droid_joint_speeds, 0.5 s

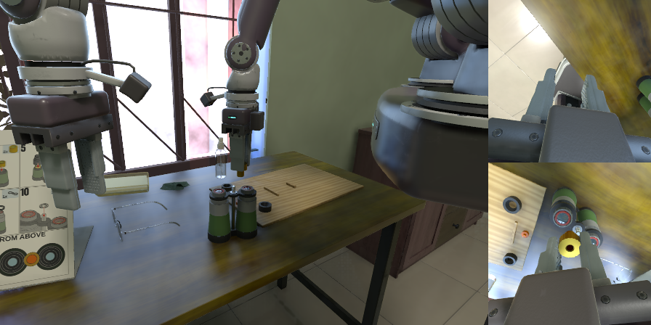R joints -25 55 -15 120 0 20 -163, 408 -28 181, -1 0 -100, -13 99 0, 26. L joints 14 31 26 88 0 35 1, 466 291 225, -1 -1 -100, 26 -97 0, 36. Torso joints 785. Base. Camera 133 481 382, 44 -84 -33, -88 -47 3

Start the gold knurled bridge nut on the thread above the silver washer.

[-0.04, 0.07, 0.01, -0.10, -0.01, 0.03, -0.04, 0.83, 0.00, 0.00, 0.00, 0.00, 0.00, 0.00, 0.00, 0.62, 0.000, 0.000, 0.000, 0.000]
